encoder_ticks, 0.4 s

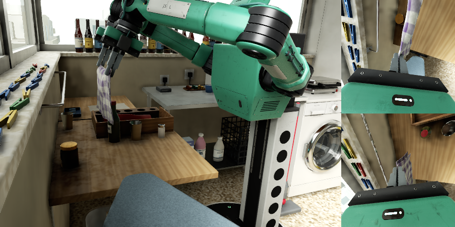R joints 119 25 -100 88 -86 83 -24, 674 -88 343, 40 -2 -91, -91 5 -41, 3. L joints 114 31 -93 90 90 -85 -34, 682 129 341, 41 -3 -91, -91 5 -41, 3. Torso joints 590. Camera 827 925 450, -38 -88 -28, -92 39 3
3405,2331,910,3054,1073,2998,1772,3,3340,2404,995,3073,3071,1076,1661,3,590

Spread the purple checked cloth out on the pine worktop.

3341,2294,888,3038,1056,2959,1793,5,3282,2436,968,3083,3057,1109,1640,5,591
